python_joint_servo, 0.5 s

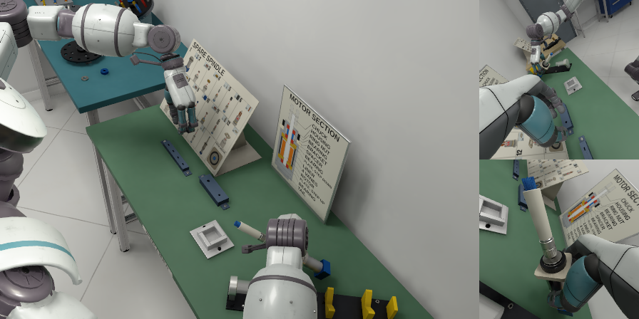R joints 79 58 -53 116 58 -61 -5, 720 -223 104, 22 -17 -96, 62 79 1, 40, tips 23 22 153, 35 79 155, 9 84 155. L joints 127 68 -96 108 122 -65 -54, 639 264 219, 0 -1 -100, -4 100 -1, 29, tips 21 -34 154, 34 -82 154, 9 -83 154. Torso joints 389. Base. Camera 162 -707 1143, 42 57 -70, 84 -54 7
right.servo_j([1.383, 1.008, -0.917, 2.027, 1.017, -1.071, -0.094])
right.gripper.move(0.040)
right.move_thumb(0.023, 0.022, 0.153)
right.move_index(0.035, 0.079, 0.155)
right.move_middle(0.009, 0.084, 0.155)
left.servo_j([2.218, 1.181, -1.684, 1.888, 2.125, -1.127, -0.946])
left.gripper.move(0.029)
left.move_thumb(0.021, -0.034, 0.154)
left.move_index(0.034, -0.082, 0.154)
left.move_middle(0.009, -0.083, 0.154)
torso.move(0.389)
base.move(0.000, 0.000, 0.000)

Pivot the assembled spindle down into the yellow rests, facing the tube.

right.servo_j([1.336, 1.058, -0.931, 2.146, 0.701, -1.057, -0.040])
right.gripper.move(0.025)
right.move_thumb(0.024, 0.055, 0.145)
right.move_index(0.032, 0.063, 0.150)
right.move_middle(0.008, 0.067, 0.148)
left.servo_j([2.218, 1.185, -1.684, 1.893, 2.124, -1.126, -0.945])
left.move_thumb(0.021, -0.033, 0.153)
left.move_index(0.034, -0.083, 0.155)
